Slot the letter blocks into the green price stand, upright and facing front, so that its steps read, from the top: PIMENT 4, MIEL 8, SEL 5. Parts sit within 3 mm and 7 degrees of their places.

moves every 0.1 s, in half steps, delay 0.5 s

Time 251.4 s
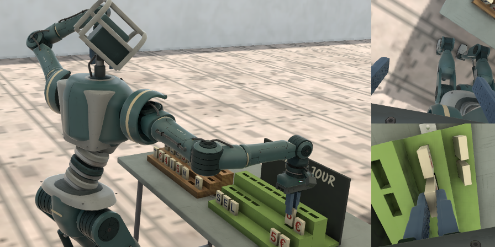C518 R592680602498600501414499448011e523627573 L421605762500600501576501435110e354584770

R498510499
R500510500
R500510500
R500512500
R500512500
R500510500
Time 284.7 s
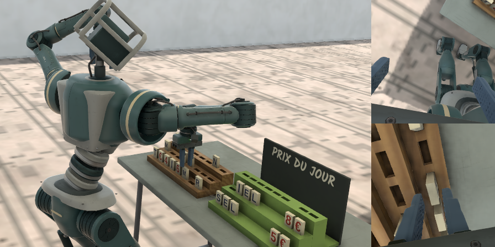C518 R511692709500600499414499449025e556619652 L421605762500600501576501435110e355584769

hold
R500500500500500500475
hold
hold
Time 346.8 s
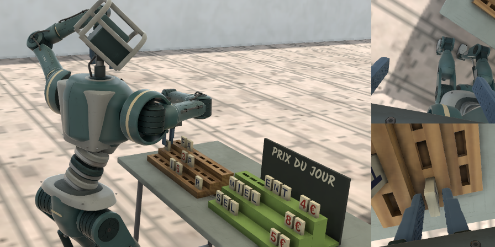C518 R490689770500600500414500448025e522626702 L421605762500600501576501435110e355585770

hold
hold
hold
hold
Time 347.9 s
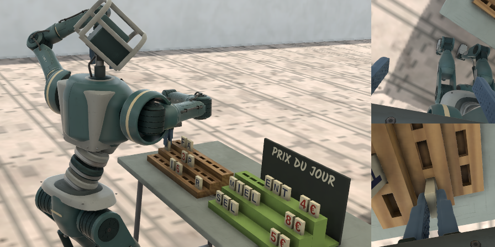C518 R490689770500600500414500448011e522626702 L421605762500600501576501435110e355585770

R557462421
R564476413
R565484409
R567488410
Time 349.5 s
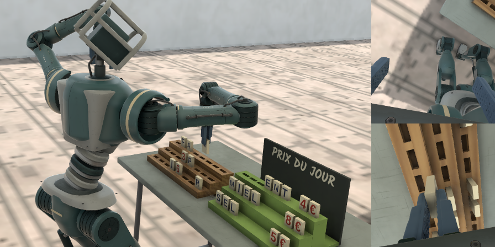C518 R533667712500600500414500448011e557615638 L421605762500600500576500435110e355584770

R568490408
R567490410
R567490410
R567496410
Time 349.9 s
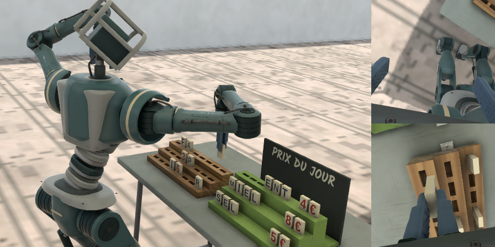C518 R547665693499600500415499448011e554616616 L421605762500600500576500435110e355584770

R565504411
R557514423499500498500
R546524439
R526528462
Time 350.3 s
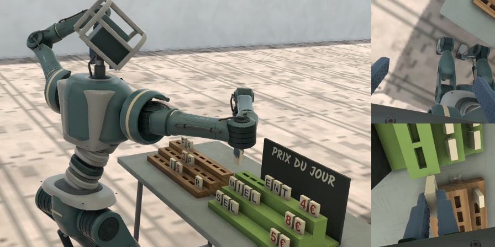C518 R561662674499600500415499448011e547618599 L421605762500600500576500435110e355584770

R512528483
R503518497
hold
hold
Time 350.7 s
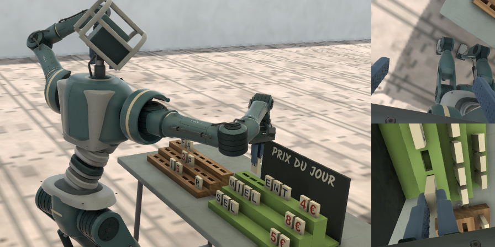C518 R573664657499600500415499448011e541619589 L421605762500600501576501435110e355584770

hold
R500502500
R500504500
R498508499
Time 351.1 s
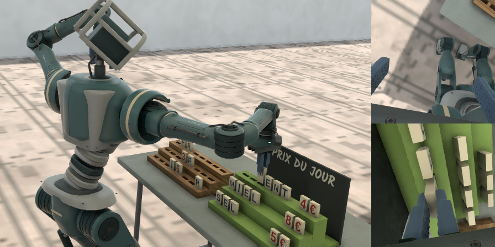C518 R576669654499600500415499448011e540619588 L421605762500600501576501435110e355584770

R498510499
R500510500
R502510501
R500510500
R500510500
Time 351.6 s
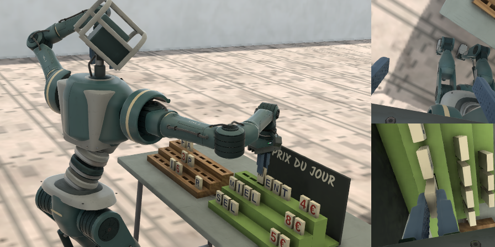C518 R576669654499600500415499448011e540619588 L421605762500600501576501435110e355584770

R500510500
R500510500
R500508500
hold
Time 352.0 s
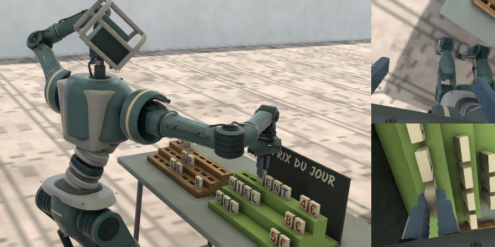C518 R576672654499600500415499448011e540619588 L421605762500600501576501435110e355584770

hold
hold
R500500500498500499514
hold
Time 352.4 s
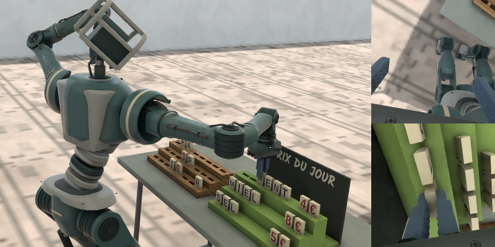C518 R576674654499600500415499448011e540619588 L421605762500600501576501435110e355584770

R500500500500500500500
hold
R500496500
R500494500
R500480500
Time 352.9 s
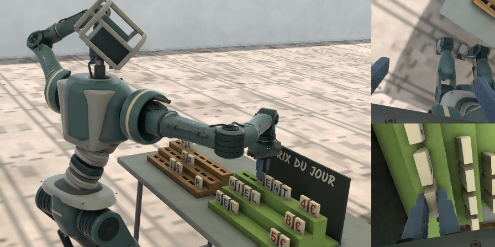C518 R576674654499600499415499448022e540619588 L421605762500600501576501435110e355584770

R498460501
R488444511
R475438528
R454446549
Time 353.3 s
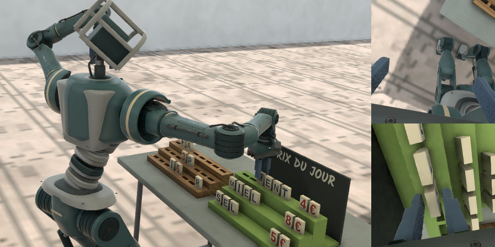C518 R576673654499600500414499448025e540619588 L421605762500600501576501435110e355584770

R436464566
R424486577499500502500
R419504580e531488549 Le500502500
R417516581
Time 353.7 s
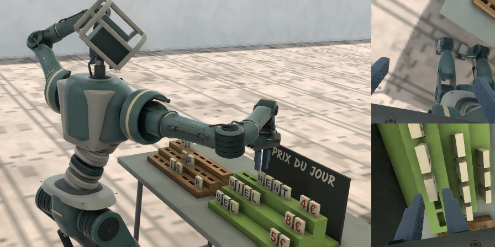C518 R573663656499600500415499448025e541619589 L421605762500600501576501435110e355584770

R419518582
R417522581
R419520580
R419520582
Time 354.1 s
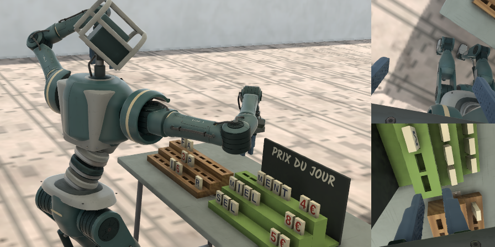C518 R558659671499600499415499448025e547617598 L421605762500600501576501435110e355585770

R419520580e522492601
R419520580e514488605
R419520580
R419520580
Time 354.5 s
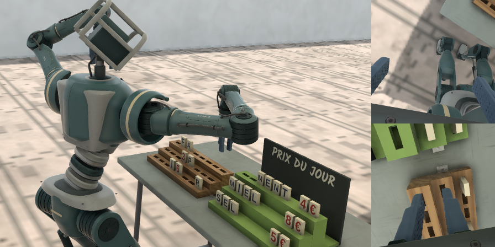C518 R542663687500600498414499448025e554616614 L421605762500600501576501435110e355585770

R417522579
R420530576
R423540575
R431552569
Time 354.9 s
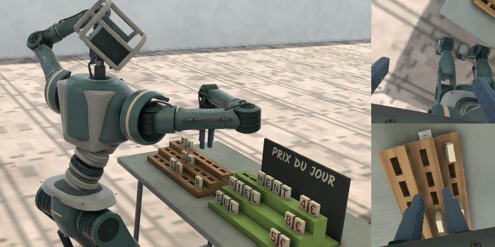C518 R525667704501600498414500448025e557614637 L421605762500600501576501435110e355585770

R441568557
R458578542
R476580524
R491568510
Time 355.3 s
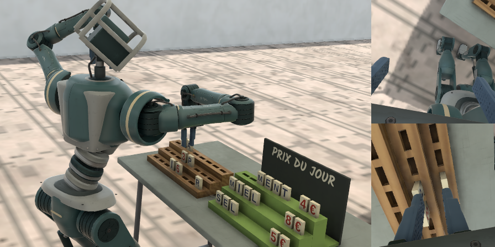C518 R508673720501600498414500448025e553616661 L421605762500600501576501435110e355585770

R498550501e494522505
R500528500e498508501
R500512500
hold
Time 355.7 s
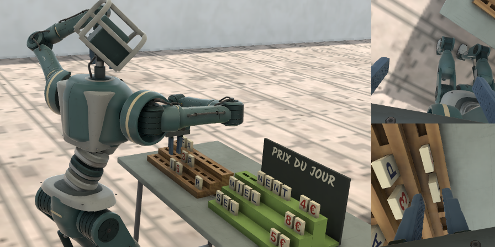C518 R498689730501600498414500448025e548625675 L421605762500600501576501435110e355585770

hold
hold
R502500501500500500475
hold
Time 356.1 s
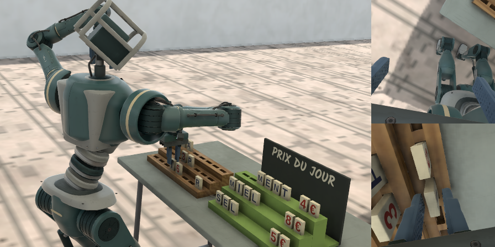C518 R498696730501600499414500448025e547628675 L421605762500600501576501435110e355585770

R502500501
hold
hold
hold
hold
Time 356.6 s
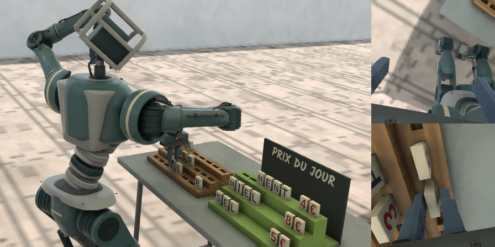C518 R498696730501600499414500448012e547628675 L421605762500600501576501435110e355585770

hold
R500498500
R500494500
R500480500
R500460500
R502436501
R502414499
R514412488
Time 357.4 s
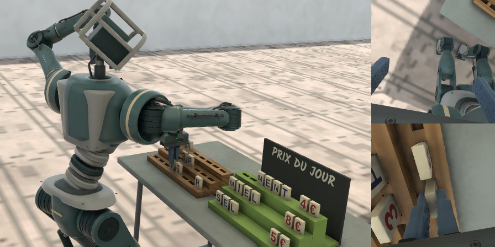C518 R498696730501600499414500448011e547628675 L421605762500600501576501435110e355585770

R532426470
R552448451
R570468435
R581480424
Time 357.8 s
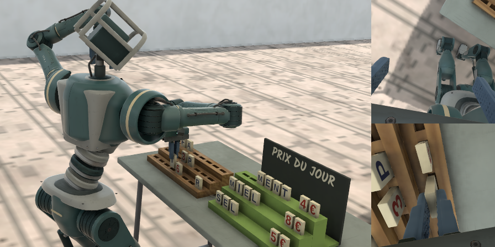C518 R499685730501600499414500448011e548621674 L421605762500600501576501435110e355585770

R584484421
R582486422e516492384
R582486422
R582486422
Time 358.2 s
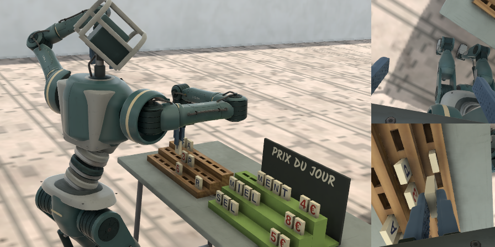C518 R506671723501600499414500448011e554616661 L421605762500600500576501435110e355585770

R582486422
R582486422
R584484423
R584486423
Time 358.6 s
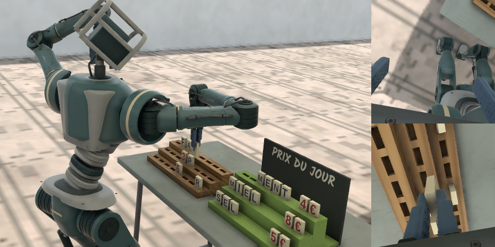C518 R524668707500600499414500448011e557615636 L421605762500600500576500435110e355585770

R584486421
R583490421
R583494421
R576504429
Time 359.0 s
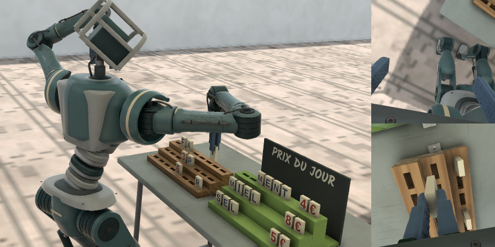C518 R541665690500600499415499448011e554616614 L421605762500600500576500435110e355585770

R564516440
R544526457
R523530478
R509524492
